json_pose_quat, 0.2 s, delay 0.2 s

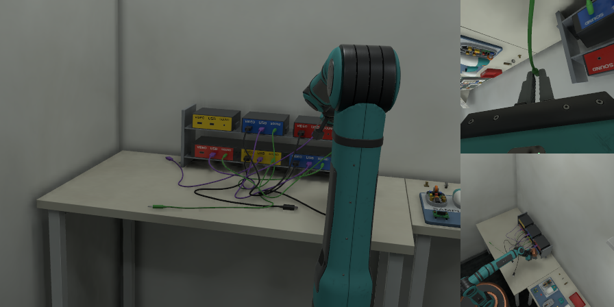R 698 -2 182, 64 -43 -64, 55 83 -1, 9. Camera -1082 0 565, 95 20 -25, 21 -98 4
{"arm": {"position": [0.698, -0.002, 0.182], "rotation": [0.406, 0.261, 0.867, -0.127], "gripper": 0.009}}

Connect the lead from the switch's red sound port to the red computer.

{"arm": {"position": [0.717, 0.071, 0.205], "rotation": [0.433, 0.021, 0.901, -0.012], "gripper": 0.000}}
